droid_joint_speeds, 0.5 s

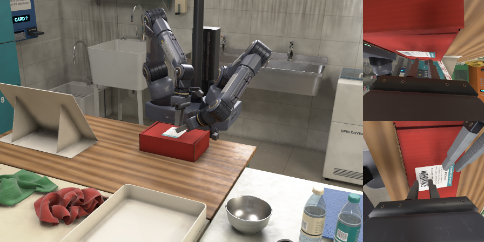R joints -48 46 -3 98 -28 46 156, 406 87 108, 20 -1 -98, 98 -1 20, 25. L joints 26 46 22 86 18 69 -120, 480 129 114, -21 -80 -56, 97 -26 1, 23. Torso joints 486. Base. Camera 1903 727 751, -86 -36 -36, -39 92 2

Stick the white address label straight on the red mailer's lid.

[0.25, 0.19, 0.12, -0.30, 0.20, 0.23, -0.31, 0.77, 0.21, -0.11, -0.09, -0.32, -0.04, 0.53, -0.11, 0.79, 0.001, 0.000, 0.000, 0.000]
